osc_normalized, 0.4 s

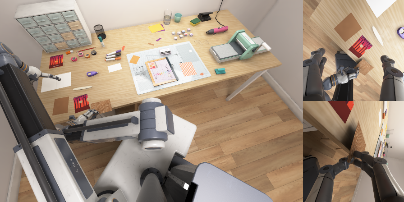R 457 -134 26, 2 -82 -57, 1 -57 82, 0, tips 0 -8 144, 12 7 146, -12 7 146. L 663 -100 226, 0 0 -100, 0 -100 0, 126, tips 0 75 145, 12 -74 147, -12 -74 147. Camera -9 -55 799, 21 -39 -89, -88 -48 0

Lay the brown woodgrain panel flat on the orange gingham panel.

[-0.052, -0.093, 0.247, 0.000, 0.000, -0.057, 1.00, 0.000, 0.000, 0.000, 0.000, 0.000, 0.000, 0.000, 0.000, 0.000, 0.000, 0.000, 0.000, 0.000, 0.000, 0.000, -1.00, 0.000, 0.000, 0.000, 0.000, 0.000, 0.000, 0.000, 0.000, 0.000]
